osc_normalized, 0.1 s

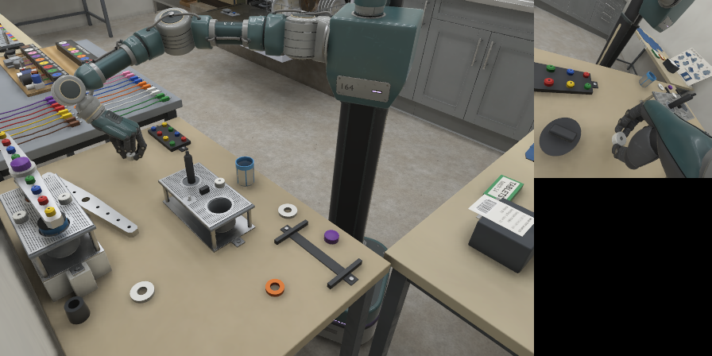R 387 -535 860, -1 1 -100, -41 91 1, 17, tips 15 28 124, 24 60 125, 6 61 126, -10 41 58, -22 41 52. Base. Camera 1062 175 1458, -73 -33 -60, -40 91 -1

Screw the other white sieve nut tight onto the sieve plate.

[0.018, 0.039, 0.136, 0.002, -0.003, 0.111, 0.95, 0.000, 0.000, 0.000, 0.000, 0.000, 0.000, 0.000, 0.000, 0.000, 0.000, 0.000, 0.000, 0.000, 0.000, 0.000, 0.000, 0.000, 0.000]
